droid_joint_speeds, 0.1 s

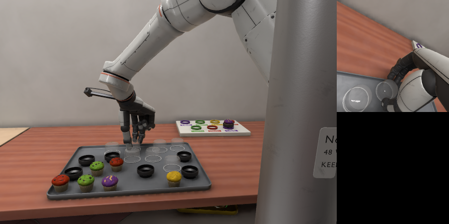R joints -46 29 91 -62 58 74, 607 399 841, 3 -2 -100, 96 -27 3, 47, tips 21 30 177, 33 100 178, 9 97 178, -14 57 94, -30 56 85. Torso joints 391. Base. Camera -215 249 1143, 97 2 -22, 3 -100 0

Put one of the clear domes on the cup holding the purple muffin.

[0.00, 0.00, 0.00, 0.00, 0.00, 0.00, 0.78, 0.000, 0.000, 0.000, 0.000, 0.000, 0.000, 0.000, 0.000, 0.000, 0.000, -0.010, -0.010, 0.010, 0.000, -0.010, 0.000, 0.000, 0.000, 0.00]
